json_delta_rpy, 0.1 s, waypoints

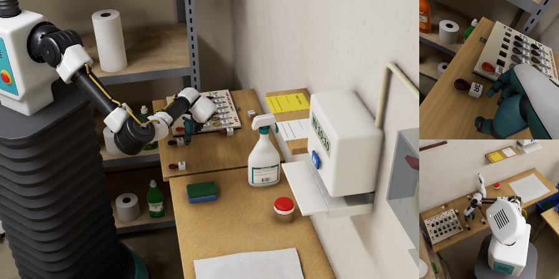R 348 -352 876, -14 20 -97, 76 65 2, 22, tips 15 21 125, 15 73 125, 6 43 74, -10 40 66, -21 39 59. Base. Camera -986 -1447 2092, 65 49 -58, 57 -82 -5

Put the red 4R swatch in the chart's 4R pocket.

{"arm": {"position": {"x": -21.4, "y": -14.3, "z": -0.1}, "rotation": {"roll": 1.5, "pitch": 0.8, "yaw": -0.3}, "thumb": {"thumb_x": -0.1, "thumb_y": -0.1, "thumb_z": 0.0}, "index": {"index_x": -0.5, "index_y": -0.1, "index_z": 0.8}, "middle": {"middle_x": -0.1, "middle_y": 0.6, "middle_z": -0.4}, "ring": {"ring_x": 0.0, "ring_y": 0.0, "ring_z": 0.1}, "little": {"little_x": 0.6, "little_y": 0.3, "little_z": -0.8}}, "base": {"forward": 0.1, "left": -0.7, "turn_left": 0.0}}
